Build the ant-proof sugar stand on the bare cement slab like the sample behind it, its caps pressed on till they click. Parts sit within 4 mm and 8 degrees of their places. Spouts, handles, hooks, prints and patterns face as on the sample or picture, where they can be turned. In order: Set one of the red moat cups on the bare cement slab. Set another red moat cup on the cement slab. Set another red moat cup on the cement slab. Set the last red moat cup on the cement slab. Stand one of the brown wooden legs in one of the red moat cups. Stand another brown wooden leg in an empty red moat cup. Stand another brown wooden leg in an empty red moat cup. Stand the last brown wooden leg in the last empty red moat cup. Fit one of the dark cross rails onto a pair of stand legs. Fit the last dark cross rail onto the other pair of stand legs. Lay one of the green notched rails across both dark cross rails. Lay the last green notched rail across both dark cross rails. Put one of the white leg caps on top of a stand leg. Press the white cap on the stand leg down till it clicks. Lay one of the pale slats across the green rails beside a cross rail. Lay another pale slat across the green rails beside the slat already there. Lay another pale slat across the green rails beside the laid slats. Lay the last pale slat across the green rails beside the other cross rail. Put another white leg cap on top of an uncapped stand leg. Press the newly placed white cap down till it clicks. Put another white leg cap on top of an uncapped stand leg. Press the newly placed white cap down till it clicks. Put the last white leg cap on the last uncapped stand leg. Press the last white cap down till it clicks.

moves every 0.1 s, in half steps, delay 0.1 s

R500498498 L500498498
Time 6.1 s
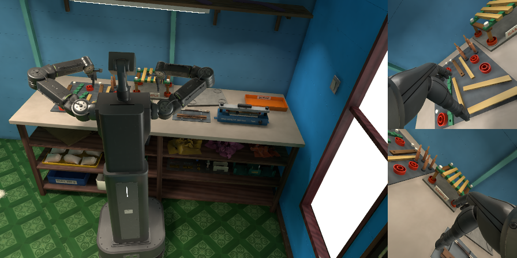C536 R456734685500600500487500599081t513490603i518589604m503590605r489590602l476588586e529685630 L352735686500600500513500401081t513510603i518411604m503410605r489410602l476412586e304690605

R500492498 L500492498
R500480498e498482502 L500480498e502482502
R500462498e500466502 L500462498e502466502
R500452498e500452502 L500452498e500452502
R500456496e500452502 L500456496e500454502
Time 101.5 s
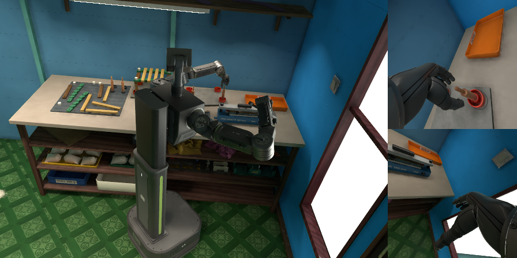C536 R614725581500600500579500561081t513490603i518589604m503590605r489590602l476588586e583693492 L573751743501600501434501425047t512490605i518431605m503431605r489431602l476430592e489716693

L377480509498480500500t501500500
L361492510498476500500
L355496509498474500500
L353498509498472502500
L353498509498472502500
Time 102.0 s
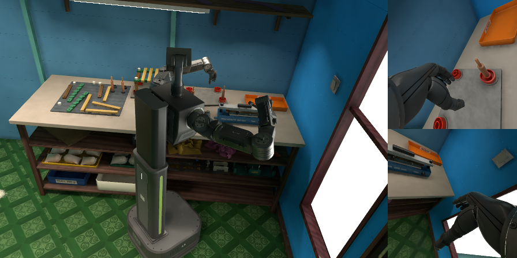C536 R613725581500600500579500561081t513490603i518589604m503590605r489590602l476588586e583693492 L546749746501600500448501415047t513490605i518431605m503431605r489431602l477429592e463717699

L353496509500472502500
L355496509500470502500
L355498509498468502500
L355498509498468502500
L355498509498468500500
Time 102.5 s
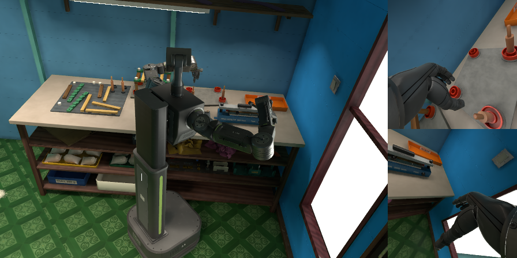C536 R613725581500600500579500561081t513490603i518589604m503590605r489590602l476588586e583693492 L519748748501600500466501406047t513490605i518431605m503431605r489431602l477429592e442715698

L353496509500468500500
L353496509500468500500
L355496509500468502500
L357496509498468502500
L357494509498466502500e427458450
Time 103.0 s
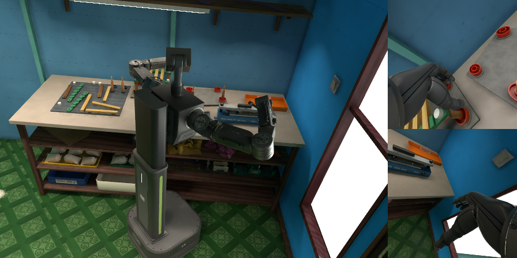C536 R613725581500600500579500561081t513490603i518589604m503590605r489590602l476588586e583693492 L485748750500600500491501400047t513490605i518431605m503431605r489431602l477429592e417704687

L357494507500466500500e433460446
L357496507500466500500
L357496507500468500500
L357496509500468502500
L357494509500468502500
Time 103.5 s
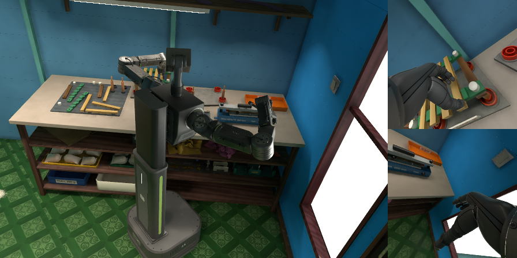C536 R613725581500600500579500561081t513490603i518589604m503590605r489590602l476588586e583693492 L455747752501600500515500401047t513490605i518431605m503431605r489431602l477429592e404695676

L357496509500468502500
L357496507500468500500
L357496507500470500500
L357496507500470500500e478490467
L357494509500470502500
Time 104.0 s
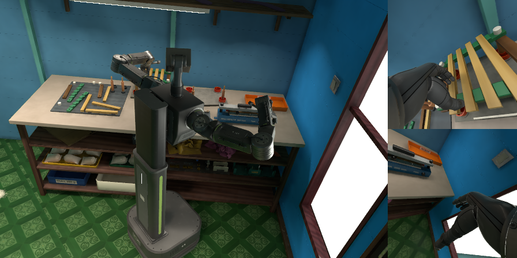C536 R613725581500600500579500561081t513490603i518589604m503590605r489590602l476588586e583693492 L428747755501600500535500406047t513490605i518431605m503431605r489431602l477429592e399690668

L357496509500472502500
L357498507502472502500
L359504508502474502500
L365512506502476502500
L387520505500480502500
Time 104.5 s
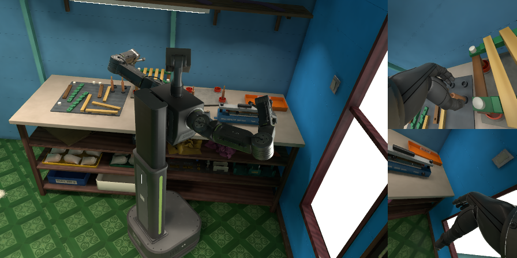C536 R613725581500600500579500561081t513490603i518589604m503590605r489590602l476588586e583693492 L395748757500600500555500416047t513490605i518431605m503431605r489431602l477429592e396690663

L412526505500486502500
L444528503
L470528500502494500500
L488518499
hold
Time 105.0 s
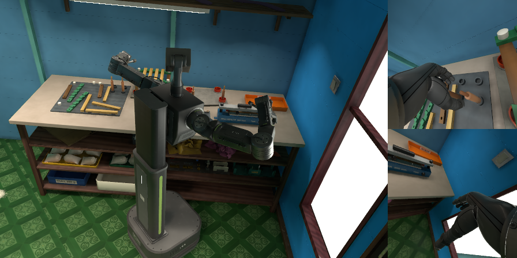C536 R613725581500600500579500561081t513490603i518589604m503590605r489590602l476588586e583693492 L382753758500600500560500420047t513490605i518431605m503431605r489431602l477429592e396692665

L498502498
hold
hold
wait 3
L502498496
hold
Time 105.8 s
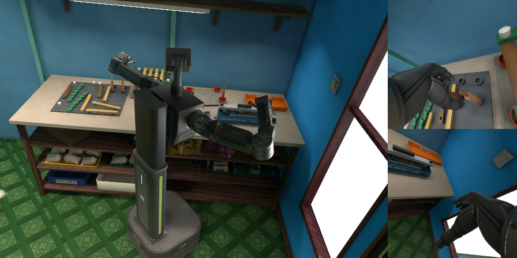C536 R613725581500600500579500561081t513490603i518589604m503590605r489590602l476588586e583693492 L382754758500600501561500421047t513490605i518431605m503431605r489431602l477429592e396693665

L502498496
hold
hold
hold
L502528498t500495500i500505500m500505500r500505500l500505500
L502558498498502500500
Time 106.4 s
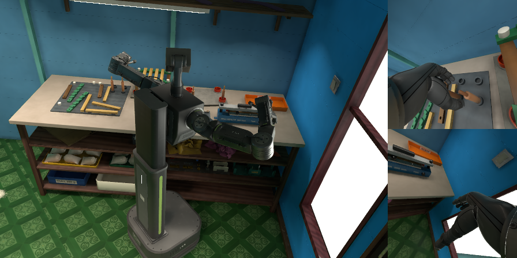C536 R613725581500600500579500561081t513490603i518589604m503590605r489590602l476588586e583693492 L382754758500600501561500421047t513490605i518431605m503431605r489431602l477429592e396692665

L502576498i500505500m500505500r500505500l500505500
L502572500t500496500i500505500m500505500r500506500l500505500
L500558498t500495500i500505500m500505500r500506500l500505500
L500542498i500505500m500505500r500506500l500505500
L500524496t500495500i500505500m500505500r500506500l500505500
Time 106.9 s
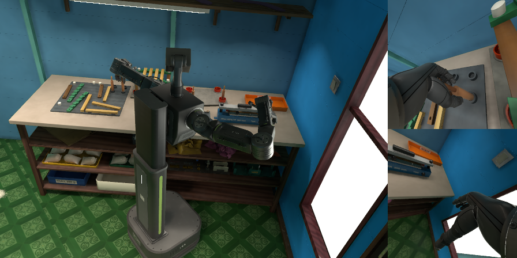C536 R613725581500600500579500561081t513490603i518589604m503590605r489590602l476588586e583693492 L383768758500600499560499420031t513483605i517439605m504439605r489440602l477437592e398696669

Lt500495500i500505500m500505500r500506500l500505500
Lt500494500i500505500m500505500r500506500l500505500
Lt500494500i500505500m500505500r500506500l500505500
Lt500494500i500505500m500505500r500506500l500505500
Li500503500m500506500r500506500l500505500
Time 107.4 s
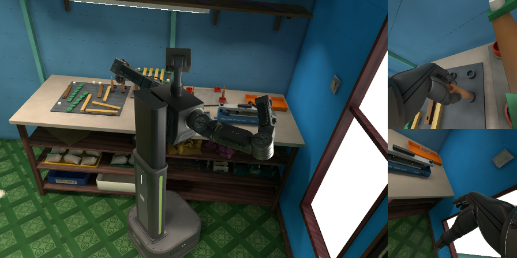C536 R613725581500600500579500561081t513490603i518589604m503590605r489590602l476588586e583693492 L383770758500600500560500420017t513476605i518446606m504447606r489450603l477446592e398697670

Lt500497499i500501499m500501499l500506500
L500496498t500492498i500503499m500501499
L500482498t501487496i500505498m500502498
L500462498t501485495i500507498m500504498
L508438498t501487496i500508498
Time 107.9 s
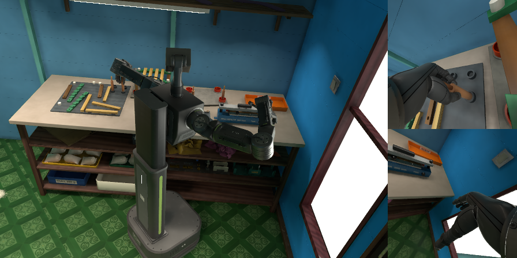C536 R613725581500600500579500561081t513490603i518589604m503590605r489590602l476588586e583693492 L383769758500600500560500420015t513474605i518446605m503447605r489454603l477451592e398697669

L516422499500502500500
L532404502500506500500i499509498
L544390505500510500500e491480481
L554380505500510500500e495482488
L560378506500512500500
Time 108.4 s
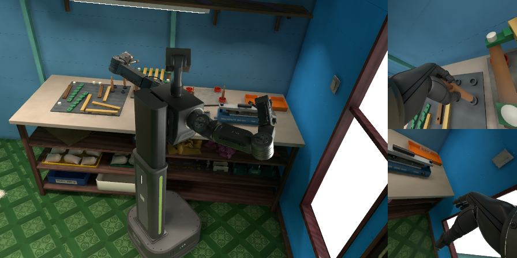C536 R613725581500600500579500561081t513490603i518589604m503590605r489590602l476588586e583693492 L390748759500600499557500418014t513474604i518446606m503447605r489454603l477451592e396691665

L572384506500514500500
L584396507500518500500
L604424510500524498500
L617450513500528498500
L629474514500530498500
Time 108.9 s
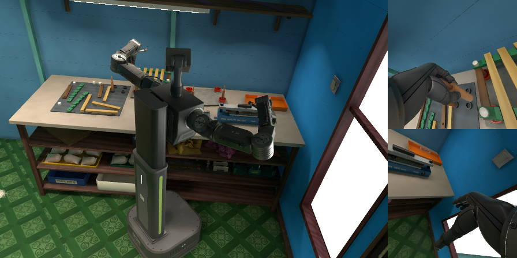C536 R613725581500600500579500561081t513490603i518589604m503590605r489590602l476588586e583693492 L406729761499600499547500412014t513474604i518446606m503447605r489454603l477451592e398689666

L633488514500532500500
L635496514500534500500
L635498514500534498500
L635498514500534498500
L633498514500536498500
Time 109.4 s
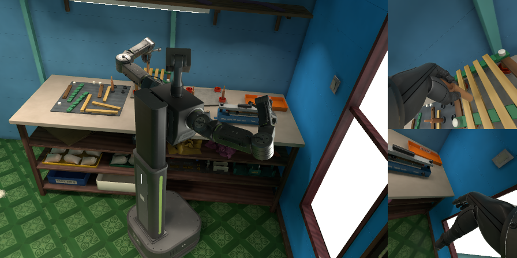C536 R613725581500600500579500561081t513490603i518589604m503590605r489590602l476588586e583693492 L437727765499600499522499402014t513474604i518446606m503447605r489454603l477451592e405694677

L633498514500536498500
L633498514502536498500
L635498514502534498500
L635500514502534498500
L631506514500534498500
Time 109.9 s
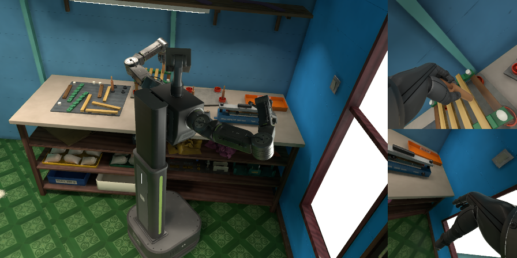C536 R613725581500600500579500561081t513490603i518589604m503590605r489590602l476588586e583693492 L466727769500600499496499400014t513474604i518446606m503447605r489454603l477451592e419704689

L627518514500532500500
L620540511500530500500
L612562511500526500500e573534526
L606578510502524498500
L602584510502522498500t500489497i499510497
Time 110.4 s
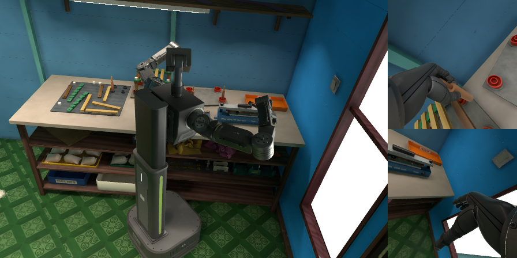C536 R613725581500600500579500561081t513490603i518589604m503590605r489590602l476588586e583693492 L489735771499600499477499403014t513474604i518446606m503447605r489454603l477451592e433711695

L598586510502520498500
L592584510500518500500
L576574507500514500500
L556562505502510500500
L532548502502506498500
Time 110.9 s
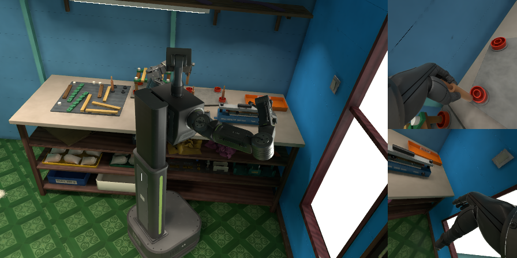C536 R613725581500600500579500561081t513490603i518589604m503590605r489590602l476588586e583693492 L510754774499600499463499407014t512474605i517447606m503447605r489454603l477451592e450720698

L516536499502504498500
L506522498
hold
hold
hold
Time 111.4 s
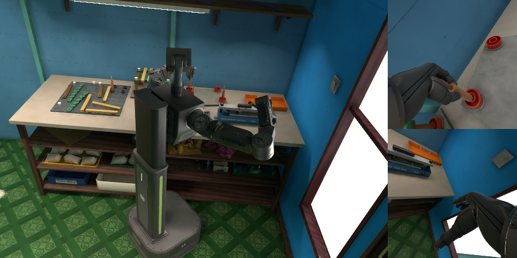C536 R613725581500600500579500561081t513490603i518589604m503590605r489590602l476588586e583693492 L512759774500600500461500408014t512474605i517447606m503447605r489454603l477451592e452722698

hold
L496498498500500494500
L494500498503500488500
L494502498
L496504500
L498510498500500498500
